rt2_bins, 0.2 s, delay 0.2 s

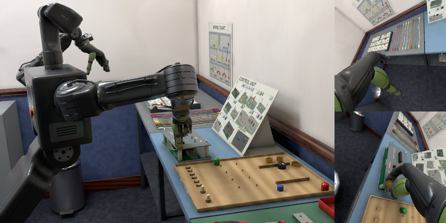R 448 -61 82, 1 -1 -100, 44 90 -1, 17, tips 14 30 124, 23 61 125, 6 63 125, -10 42 56, -22 42 51. L 300 502 321, -1 0 -100, -94 -35 1, 96, tips 15 12 123, 21 -106 124, 4 -106 125, -13 -107 122, -28 -104 102. Base. Camera -176 -1339 579, 40 88 -25, 90 -42 -5

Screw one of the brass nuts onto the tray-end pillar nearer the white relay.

0 128 128 129 129 127 66 249 128 128 128 128 128 128 128 128 128 128 128 128 128 128 128 128 128 128 128 128 128 0 128 128 128 128 128 128 128 128 128 128 128 128 128 128 128 128 128 128
